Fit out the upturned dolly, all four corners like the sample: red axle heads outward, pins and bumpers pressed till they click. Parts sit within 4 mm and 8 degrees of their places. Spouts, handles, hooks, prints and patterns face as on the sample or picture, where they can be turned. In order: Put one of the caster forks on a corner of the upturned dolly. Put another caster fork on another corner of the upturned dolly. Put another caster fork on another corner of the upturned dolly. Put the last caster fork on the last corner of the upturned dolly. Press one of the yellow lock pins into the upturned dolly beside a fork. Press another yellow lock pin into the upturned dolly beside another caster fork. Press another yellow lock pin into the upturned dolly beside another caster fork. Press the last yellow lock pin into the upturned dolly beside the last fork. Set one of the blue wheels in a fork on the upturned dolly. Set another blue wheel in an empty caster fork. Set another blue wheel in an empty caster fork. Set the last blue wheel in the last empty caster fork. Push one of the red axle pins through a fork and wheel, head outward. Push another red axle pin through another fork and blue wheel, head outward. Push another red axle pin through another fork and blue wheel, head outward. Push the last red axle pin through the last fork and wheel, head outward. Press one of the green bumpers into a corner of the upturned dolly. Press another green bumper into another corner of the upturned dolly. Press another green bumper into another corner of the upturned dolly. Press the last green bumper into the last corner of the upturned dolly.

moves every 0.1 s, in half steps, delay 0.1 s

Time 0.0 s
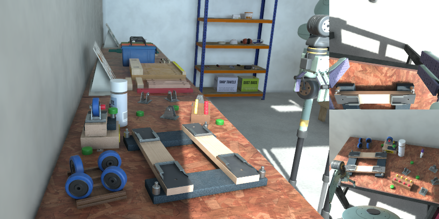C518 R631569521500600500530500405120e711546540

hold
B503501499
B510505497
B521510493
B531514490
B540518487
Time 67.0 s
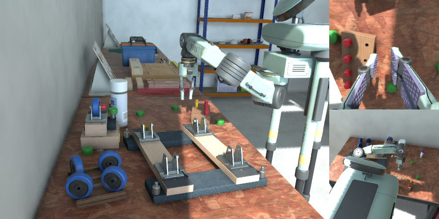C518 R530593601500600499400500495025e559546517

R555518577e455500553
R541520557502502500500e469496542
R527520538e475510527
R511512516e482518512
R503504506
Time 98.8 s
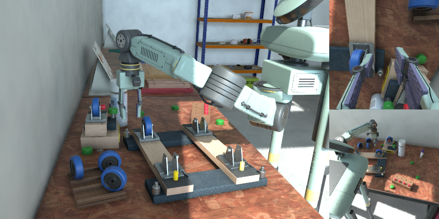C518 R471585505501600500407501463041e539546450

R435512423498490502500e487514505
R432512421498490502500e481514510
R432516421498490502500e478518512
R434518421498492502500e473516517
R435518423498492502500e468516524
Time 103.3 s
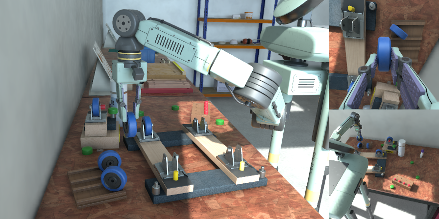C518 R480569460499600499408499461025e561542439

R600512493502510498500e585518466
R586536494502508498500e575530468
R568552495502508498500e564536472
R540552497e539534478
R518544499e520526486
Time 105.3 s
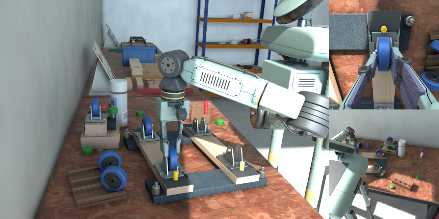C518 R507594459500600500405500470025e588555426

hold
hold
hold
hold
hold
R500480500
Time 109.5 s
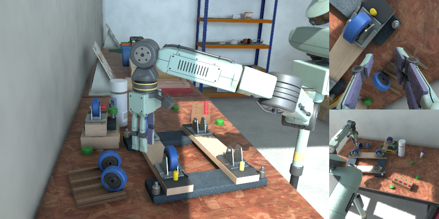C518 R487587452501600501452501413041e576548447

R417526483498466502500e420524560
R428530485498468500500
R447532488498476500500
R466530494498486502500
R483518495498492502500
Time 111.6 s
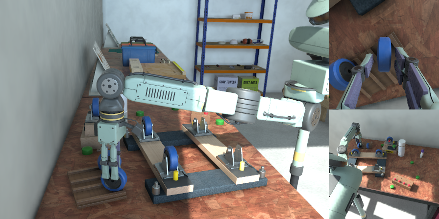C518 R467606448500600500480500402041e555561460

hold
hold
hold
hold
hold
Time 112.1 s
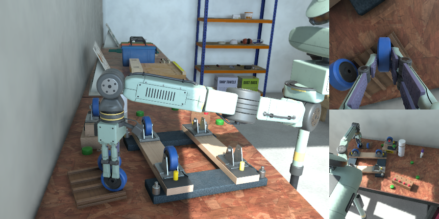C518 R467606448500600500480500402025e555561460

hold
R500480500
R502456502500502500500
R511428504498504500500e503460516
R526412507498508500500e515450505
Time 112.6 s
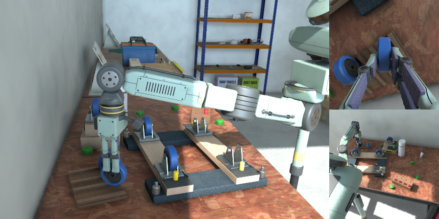C518 R467600448500600500479500402025e554559462

R545412512500514500500e541450480
R564426516502522500500e561454458
R577440522502526498500e574458451
R586448527502528498500e582464450
R591458528502530498500e581468454
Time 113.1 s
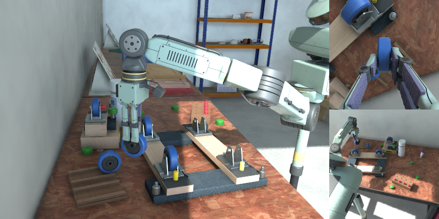C518 R483579453499600499461499408025e568546455

R595466527502532498500
R595472527502532498500
R597474529502532498500e581486466
R597476531502532498500e580486473
R597478531502532498500e575494476
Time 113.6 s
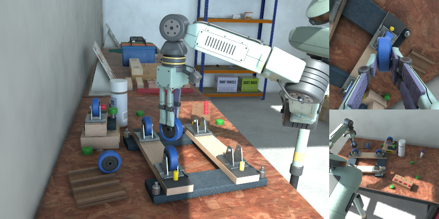C518 R509570460499600499436499423025e591539443

R599482530502534498500e568512471
R597486529502532498500e558524471
R599490528502534498500e555534469
R601496528502534498500e558528475
R599508528502532498500e568518483
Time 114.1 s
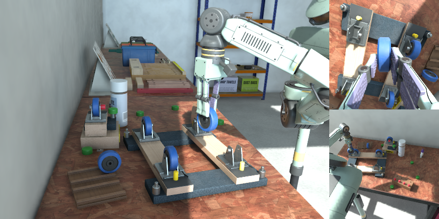C518 R536566469499600499415498447025e610542436

R593522527502530498500e566524484
R578542524502526498500e563528486
R558558518502522498500e555528488
R535556512e544514496
R515544505502506498500e535496504
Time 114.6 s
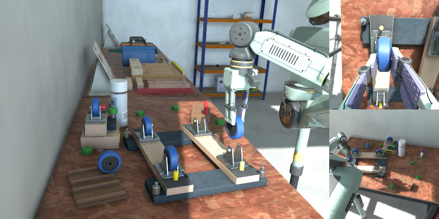C518 R557576475499600499405499469025e627549432

R504524501502502500500e519494505
Re508500500
hold
hold
R500518500
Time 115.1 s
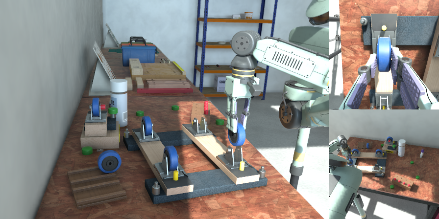C518 R558581475500600500405500470025e632548432

R500536498
R500548498e505520493
R500550500e505518495
R500540500500500500500
R500528500
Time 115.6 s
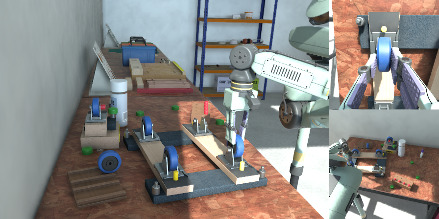C518 R558592475500600500405500470025e633554430

R500512500
hold
hold
R500500500500500500510
hold
hold
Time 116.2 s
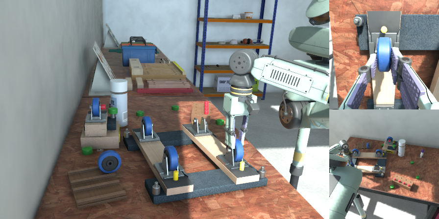C518 R558594475500600500405500470025e633555430

hold
hold
hold
R500478500
R496456501500498500506
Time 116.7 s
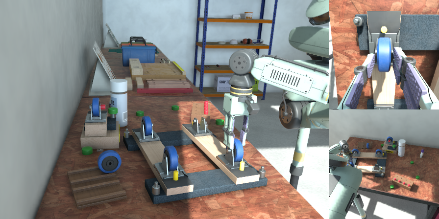C518 R558594475500600500405500470035e633555430

R471450499500488500500e476460513
R445458498500476500500e456452516
R429474499500468500500e432478507
R422488498500464500500e423492504
R418498499500462500500e431484511
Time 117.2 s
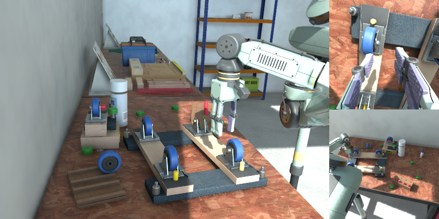C518 R543583475500600500414500449041e619547433

R420502499500462500500e439474520
R420502499498462502500
R420504499498462502500e434498515
R418506499498462502500e427514512
R418508497500462502500e430508517
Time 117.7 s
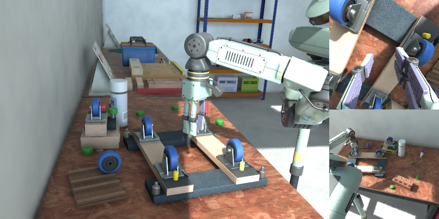C518 R523583474501600500435501424041e605543437

R420508499500462502500e437496524
R420508499498462502500e438494528
R420508499498464502500e438496530
R420508499498464502500e439500532
R418508499498462502500e438502536
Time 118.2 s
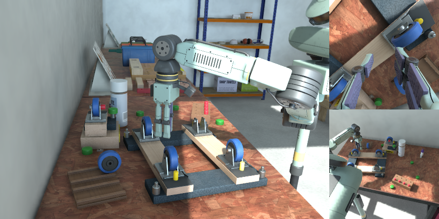C518 R501585474501600500466500406041e586543443

R420510499500464502500e438506538
R418512497500462502500e437510542
R422514496498462502500e437516544
R422514498498464502500e436516551
R420516499498464502500e432520560
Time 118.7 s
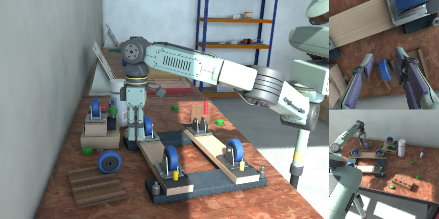C518 R479588473501600500502500400041e567546455

R420520499498464502500e433524566
R426526498498466502500
R447528498498476502500
R465528498498484502500
R483516497
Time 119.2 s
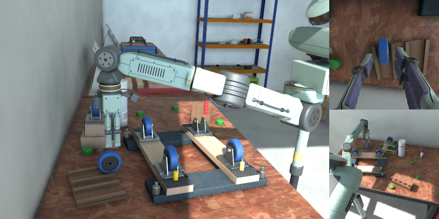C518 R461595473501600500530500405041e550553473

R494506499500498500500
hold
hold
R500512500
R500524500
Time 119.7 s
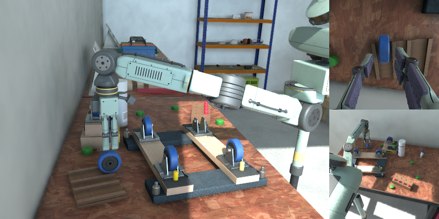C518 R460596473500600500532500405041e548555475

R500532500500498500500
R500534500
R500532500
R500526500500500502500
R500514500
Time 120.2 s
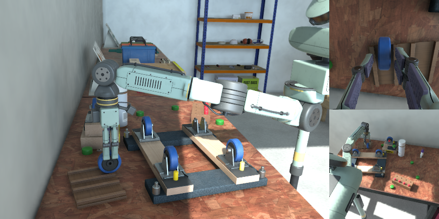C518 R460605473500600500533500406041e548558471

hold
R500500500
R500500500500500500474
hold
hold
hold
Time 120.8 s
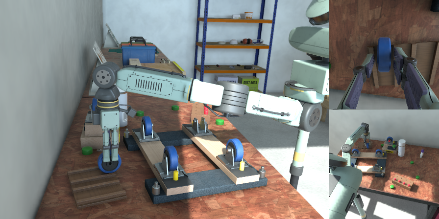C518 R460606473500600500533500406034e549559470

hold
hold
hold
hold
hold
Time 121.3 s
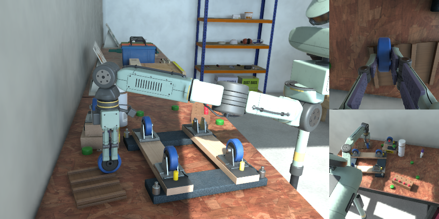C518 R460606473500600500533500406025e549559470

hold
R500478500
R502454502500502500500e499474516
R514432512500508500500e508460513
R529418525500516500500
R545426536500526500500
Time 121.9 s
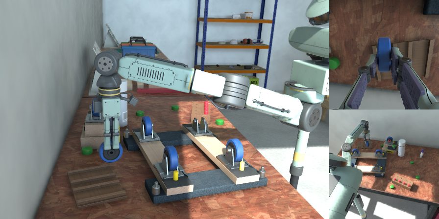C518 R462595475499600500529500404025e550554472

R558440546500534498500
R561456552500536498500
R561464554502536498500e540468472
R563472551502536498500e538470475
R563474553502536498500e530488474
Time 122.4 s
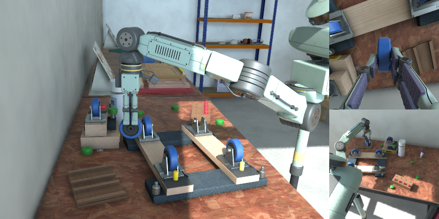C518 R477581488499600499497499400025e561543464

R561478554502536498500e520508474
R559482552502536498500e517504481
R561484552502536498500e519494484
R563482553502536498500e518492488
R561484552502536498500e515494491
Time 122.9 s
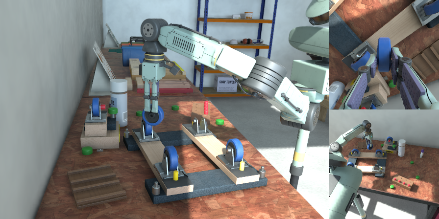C518 R494575502499600499464499407025e568541458

R561486554500538498500e513494493
R561486552500536500500e509496494
R561486552502536498500e507498497
R561488552502536498500e504498499
R561492552500536498500e500498500
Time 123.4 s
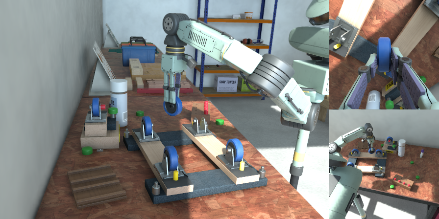C518 R511571517500600500434499425025e571539456

R561494552500536500500e496500503
R561498554502536498500e494502503
R561504554502536498500e491504506
R561510552502536498500e487506507
R556524549500534500500e485512505
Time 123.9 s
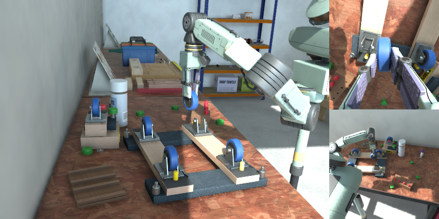C518 R528571532499600500412499452025e571539457

R549540542500530500500e482518503
R531544527502518498500e486520499
R515538514502508498500
R505522503
R500506500
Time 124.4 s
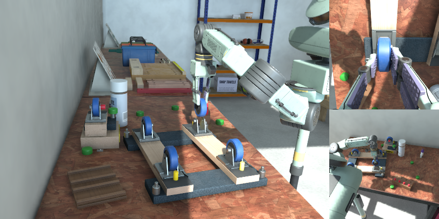C518 R538580540500600500405500470025e567543458

R498500500
hold
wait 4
R498500498
hold
hold
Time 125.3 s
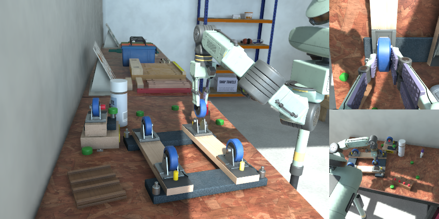C518 R537581539500600500405500470025e567543457

hold
R500518500
R500536500
R500548500
R502550500e498518490
R502540500e500512492
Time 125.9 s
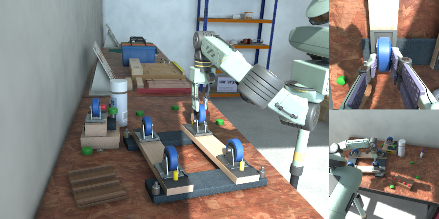C518 R537588539500600500405500469025e565547456

R500526500e499510496
R500514500
hold
hold
R500500500500502500510
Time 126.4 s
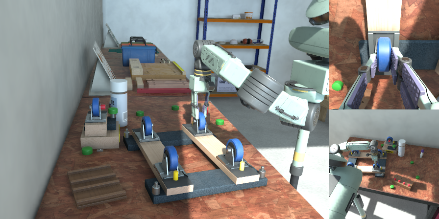C518 R537594539500600500405500469025e565549455

hold
hold
hold
hold
R500500500
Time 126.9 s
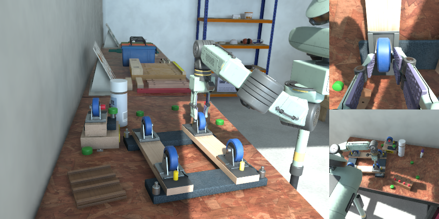C518 R537594539500600500405500470035e565549455

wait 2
R500478500
R501458504502498500495
R507454527511492504500
R514464552520486507500
R518482566524482510500e485514507
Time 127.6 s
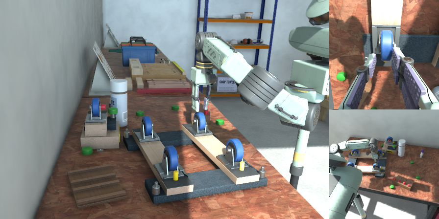C518 R538586543498600506406500466030e566547456

R518496574529480511500e479526506
R518504574529480513500
R520506574529480515500
R520508576527480515500e487504508
R518510574527480515500e473516521
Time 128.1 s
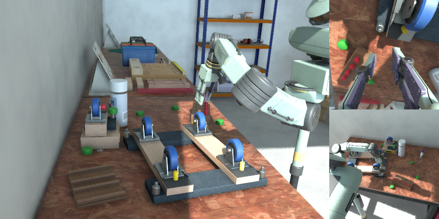C518 R543585564482594529414499449030e562549458

R518512576528480517500e473508528
R518512574526480520500e470502536
R520510572524480520500e465498549
R520512574524480520500e457500563
R518512574524480522500e450504583
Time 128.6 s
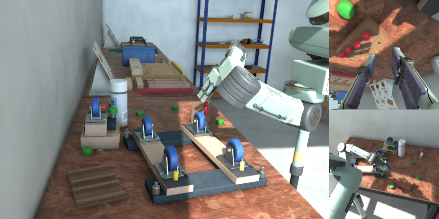C518 R548588584460580544426499433030e554550468

R518512572523482524500e446512602
R520512574523482524500e448516622
R520512574521480523500e460504634
R518512574519478525500e469504650
R518512572519480527500e486500653
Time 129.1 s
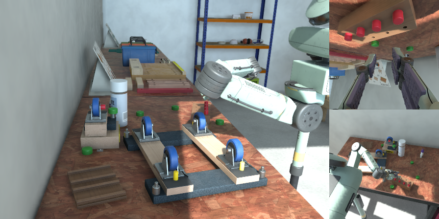C518 R554592605436559549440500420030e541552498

R520516574519480527500e507488657
R519516570515480528500
R519518568513480526500
R518524564513480526500e544494638
R513526546510486521500e539500600
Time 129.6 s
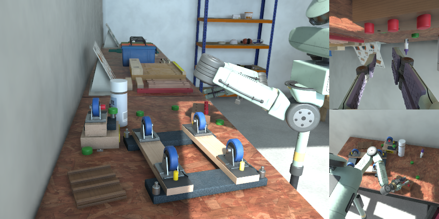C518 R559597624415534542456500410030e543551539

R508522531507492513500e526510564
R503514516503496506500
R501504504
hold
hold
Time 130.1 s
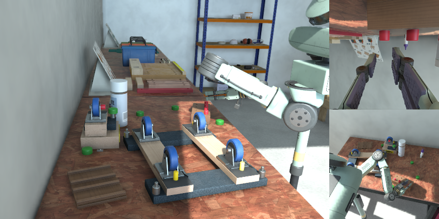C518 R561600630411524538461500408030e549552556

R500516500
R500528500
R498532498e502516512
R500528498e502510510
R500516500
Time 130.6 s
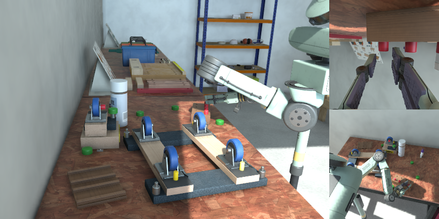C518 R560606630411524538461500408030e549554557

R500506500
R500502500
R500500500500500500470
hold
hold
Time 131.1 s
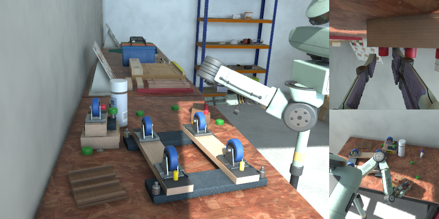C518 R560607630411524538461500408029e549555558

hold
hold
hold
hold
hold
